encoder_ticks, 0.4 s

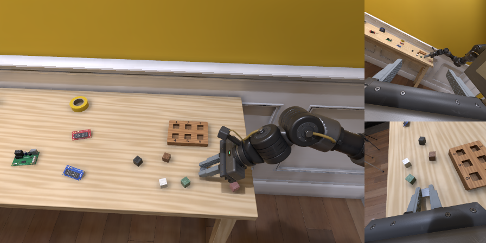R joints -32 48 42 112 -56 -23 -112, 395 -597 29, 71 -4 -70, -5 -100 0, 19. L joints 33 42 -18 121 -55 22 -101, 451 115 268, 5 -100 -7, -97 -7 22, 110. Torso joints 707. Camera 444 -229 672, 3 -64 -76, -100 -5 1
1686,2593,2528,3319,1416,1784,775,19,2427,2522,1840,3429,1421,2299,894,110,707

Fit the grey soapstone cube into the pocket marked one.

1673,2655,2577,3329,1366,1814,851,0,2428,2521,1839,3428,1420,2299,894,110,707
